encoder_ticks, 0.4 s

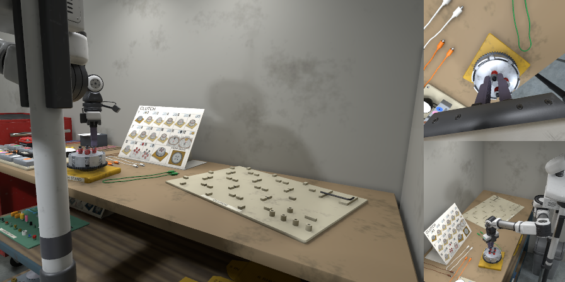R joints -99 108 98 124 79 73 -164, 554 246 127, 0 -1 -100, -61 -79 0, 16. Torso joints 679. Base. Camera -174 -592 299, 90 42 -14, 43 -90 4
918,3279,3166,3461,2945,2878,181,16,679,0,0,2048

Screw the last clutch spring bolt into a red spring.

918,3279,3165,3461,2945,2878,180,0,679,0,0,2048
